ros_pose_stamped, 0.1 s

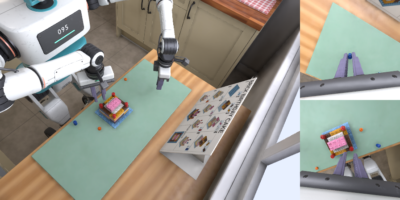R 343 -46 108, 0 1 -100, -55 -84 -1, 23. L 499 206 66, 0 0 -100, 55 -83 0, 14. Base. Camera 723 -365 866, -22 50 -84, 82 56 12
right_pose: {position: {x: 0.3435, y: -0.0457, z: 0.1077}, orientation: {x: -0.958, y: 0.286, z: -0.001, w: 0.004}}
right_gripper: {position: 0.0233}
left_pose: {position: {x: 0.4993, y: 0.2064, z: 0.0660}, orientation: {x: -0.957, y: -0.290, z: -0.002, w: 0.001}}
left_gripper: {position: 0.0143}
base: {forward: 0.0000, left: 0.0000, turn_left: 0.000}

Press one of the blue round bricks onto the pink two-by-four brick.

right_pose: {position: {x: 0.3318, y: -0.0869, z: 0.1062}, orientation: {x: -0.978, y: 0.209, z: 0.000, w: 0.000}}
right_gripper: {position: 0.0303}
left_pose: {position: {x: 0.4758, y: 0.1618, z: 0.0812}, orientation: {x: -0.953, y: -0.304, z: 0.001, w: -0.001}}
left_gripper: {position: 0.0000}
base: {forward: -0.0001, left: 0.0001, turn_left: 0.000}
